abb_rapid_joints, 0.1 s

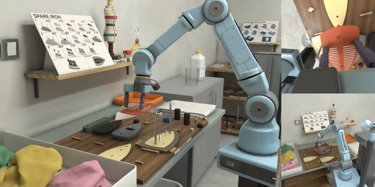R joints 74 24 21 109 -8 52 -87, 343 -373 202, 21 7 -98, 25 -97 -2, 61. Torso joints 525. Base. Camera 1174 429 513, -70 -68 -22, -69 72 0
MoveAbsJ [74.3,23.7,21.4,109.4,-8.5,52.4,-86.7], vmax, fine, tool0;
g_MoveTo 60.8;
Set_torso [525.5];
Set_base [0.0,0.0,0.0];

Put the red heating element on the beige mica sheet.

MoveAbsJ [80.0,16.7,22.2,115.5,-6.2,54.8,-93.3], vmax, fine, tool0;
g_MoveTo 51.7;
Set_base [-0.1,0.1,0.0];
